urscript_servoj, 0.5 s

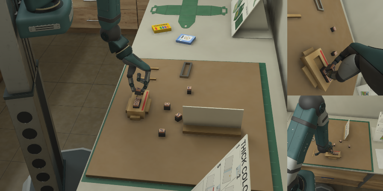R joints 37 48 135 -39 -38, 373 -250 95, -16 -34 -93, 98 -13 -12, 11, tips 15 28 124, 16 63 126, 6 45 63. Torso joints 841. Base. Camera 282 -1461 960, 7 80 -59, 99 -13 -6
servoj([0.6519, 0.8402, 2.3627, -0.6832, -0.6615])
rq_move(227)
set_thumb([0.015, 0.028, 0.124])
set_index([0.016, 0.063, 0.126])
set_middle([0.006, 0.045, 0.063])
set_torso([0.841])
set_base([0.000, 0.000, 0.0000])

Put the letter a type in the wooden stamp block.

servoj([0.6350, 0.8569, 2.3446, -0.6472, -0.6490])
rq_move(255)
set_thumb([0.017, 0.034, 0.123])
set_index([0.016, 0.058, 0.125])
set_middle([0.006, 0.044, 0.065])
